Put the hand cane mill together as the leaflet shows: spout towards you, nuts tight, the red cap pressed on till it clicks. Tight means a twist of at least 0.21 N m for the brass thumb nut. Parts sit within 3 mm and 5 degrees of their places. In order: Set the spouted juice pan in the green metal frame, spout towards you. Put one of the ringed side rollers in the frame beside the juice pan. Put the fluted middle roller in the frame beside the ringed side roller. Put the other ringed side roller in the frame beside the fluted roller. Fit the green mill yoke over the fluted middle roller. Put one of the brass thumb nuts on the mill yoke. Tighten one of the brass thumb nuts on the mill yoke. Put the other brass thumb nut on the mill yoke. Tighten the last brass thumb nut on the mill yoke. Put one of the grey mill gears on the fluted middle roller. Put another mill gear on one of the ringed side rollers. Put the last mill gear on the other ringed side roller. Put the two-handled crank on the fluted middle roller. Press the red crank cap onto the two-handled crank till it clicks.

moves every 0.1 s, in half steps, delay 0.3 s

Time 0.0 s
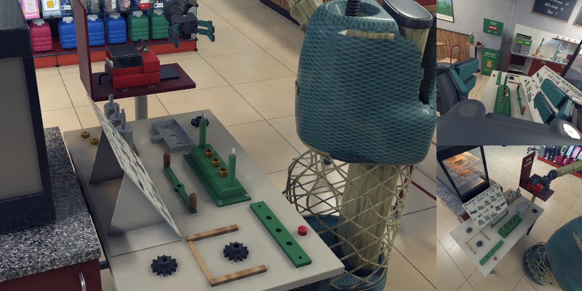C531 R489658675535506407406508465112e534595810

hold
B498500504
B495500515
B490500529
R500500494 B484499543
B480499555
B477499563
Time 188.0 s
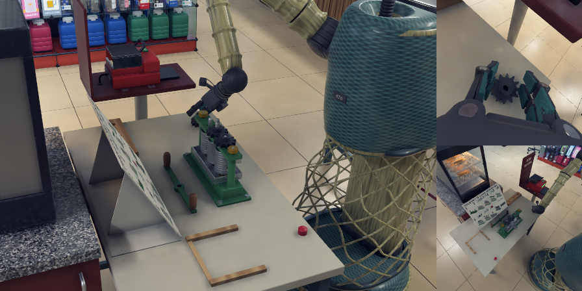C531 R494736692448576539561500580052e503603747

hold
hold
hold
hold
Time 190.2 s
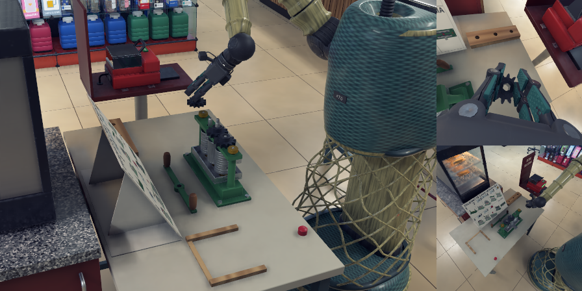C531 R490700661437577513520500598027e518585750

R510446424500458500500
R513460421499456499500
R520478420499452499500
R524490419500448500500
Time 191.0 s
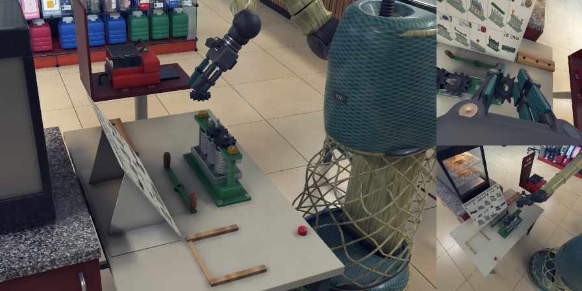C531 R495680629441577475460499592027e520583751

R521536476499490499500
R510526491
R503514500
R501504501
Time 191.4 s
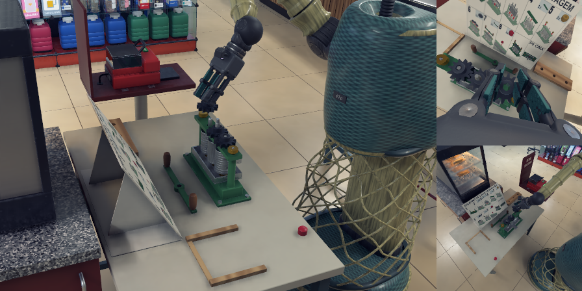C531 R501684617449577462440500580027e516586745

hold
hold
R503500500
R504504502500504500500
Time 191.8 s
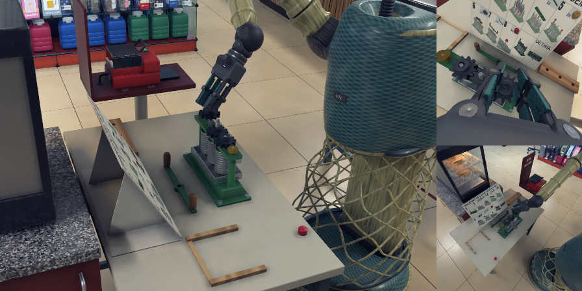C531 R502688616450577460438500579027e515587743

R504508502
R503510500
R503510500
R500510500
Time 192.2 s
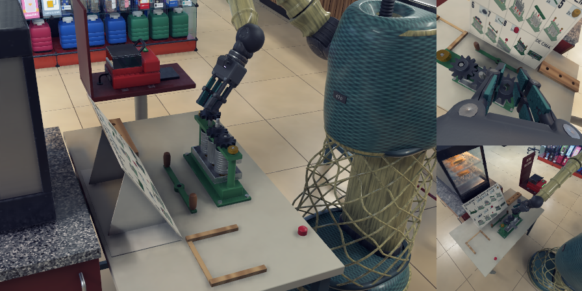C531 R502689616449577461440500580027e515587743

R500510500
R503510500
R503510500
R501508501
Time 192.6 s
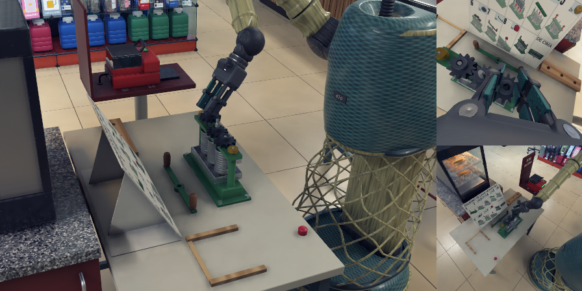C531 R503691616449577461440501580027e514588741

R501508501
R500508500
R501510499
R503510500
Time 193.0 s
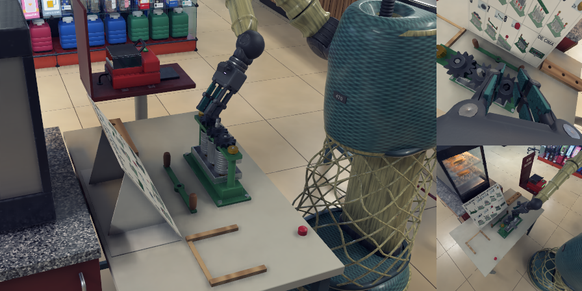C531 R503694616449577461440501580027e513589740

R501510501
R501510501
R503508500
R501498499
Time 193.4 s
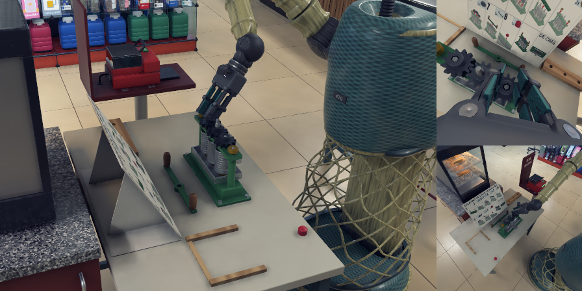C531 R503696616449577461440500580027e512590739

hold
hold
R501498501
hold
hold
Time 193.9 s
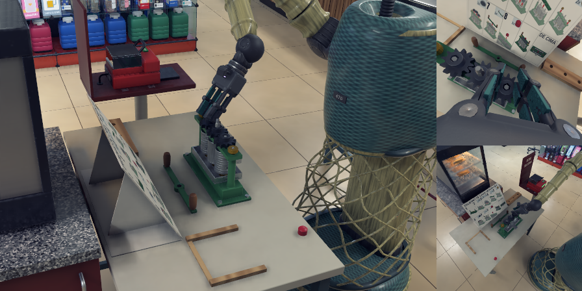C531 R502696616449577461440500580027e512590739

R501500501501500501519
hold
R501500499
hold
hold
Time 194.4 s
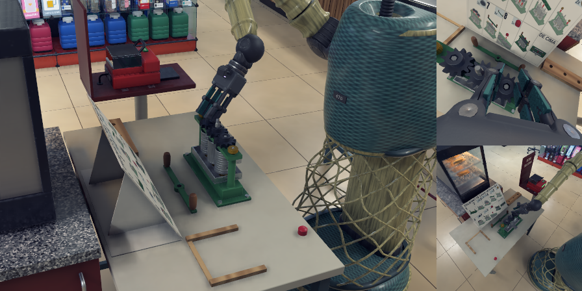C531 R503696616449577462440500580039e512590739

hold
R500494500
R500486500
R501478499
R501470499
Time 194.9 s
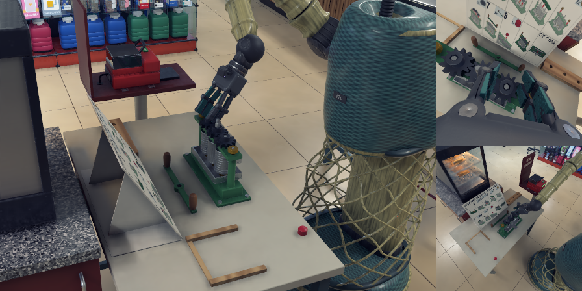C531 R503697616449577462440500580046e512590738

R496462493500494500500
R491456487500486500503
R484452477501472499500
R479454465503458497508
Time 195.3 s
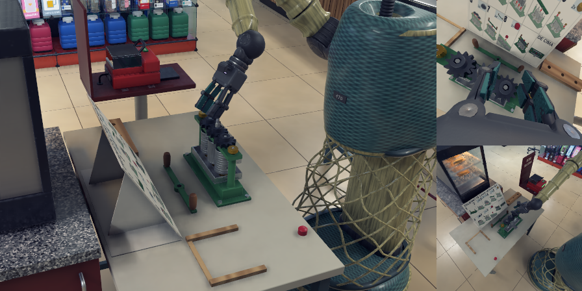C531 R503692616449577462440500580046e514588740

R475466460503450497500
R474482459503448497509
R474502459502446496500
R474518459502444496508
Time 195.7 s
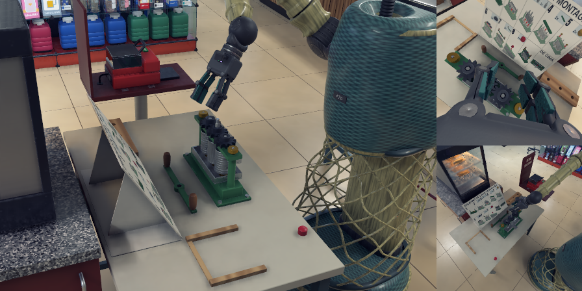C531 R500682611458578453425499566056e514588747

R475528460501446499500
R477534462501450499506
R478542461501448499500
R477548462501446499500
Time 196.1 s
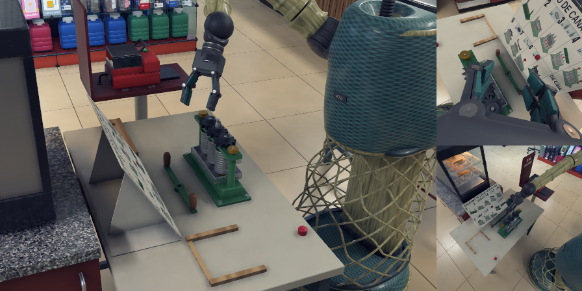C531 R494681602481580443405500532072e505600750

R476560465503448500500
R479568465503454500500
R485576468500462500500
R486584475500472500500
